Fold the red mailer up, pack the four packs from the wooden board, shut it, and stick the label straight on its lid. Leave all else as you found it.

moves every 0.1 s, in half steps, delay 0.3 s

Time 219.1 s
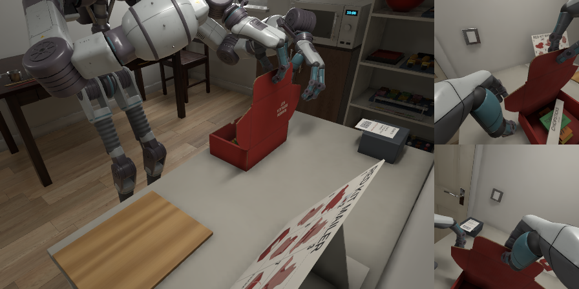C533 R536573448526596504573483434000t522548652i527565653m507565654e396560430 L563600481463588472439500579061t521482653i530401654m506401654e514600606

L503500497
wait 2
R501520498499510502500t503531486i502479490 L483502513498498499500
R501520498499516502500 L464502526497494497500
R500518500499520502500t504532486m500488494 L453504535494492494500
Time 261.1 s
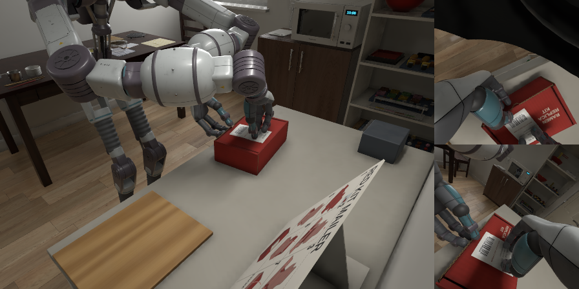C533 R525618449501600500554500584026t516535652i530580653m506581654e404567437 L503622462576542451536409477016t521460653i530424655m506423654e523574574

R463526522
R464526520i500501501e461514490
R464526520
R472526514
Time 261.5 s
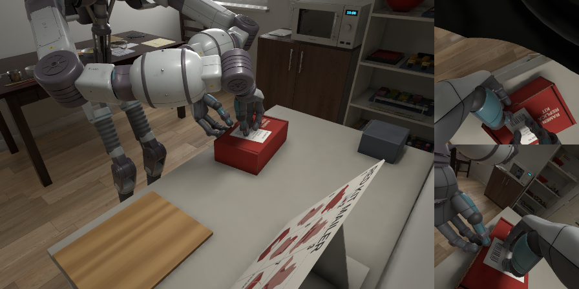C533 R518619453501600499554500584024t515536652i530581654m506581654e397570434 L503622462576542451536409477016t521460653i530424655m506423654e523574574

hold
hold
Rm500501500
Rt505497501
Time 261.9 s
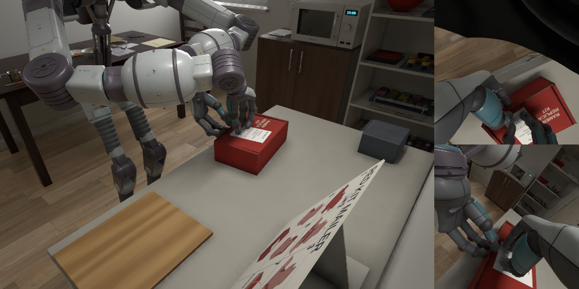C533 R513619456502600500554499584024t516537652i529580654m506582654e391570432 L502622462576542451536409478016t521460653i530424655m506423654e523574574

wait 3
L503502497
Rt503499501i500501500
hold
hold
R492488493t503498501i500502500m500501501 L496486537t500505500i500496500m500496500
